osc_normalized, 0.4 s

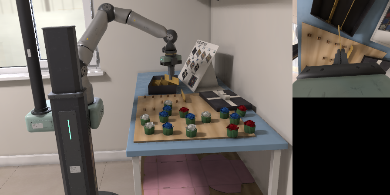R 254 -475 116, 0 0 -100, 41 -91 0, 1. Camera -1297 -344 475, 96 1 -29, -1 -100 -6

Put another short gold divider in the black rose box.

[0.534, 0.113, -0.062, -0.003, 0.006, 0.809, 0.99]
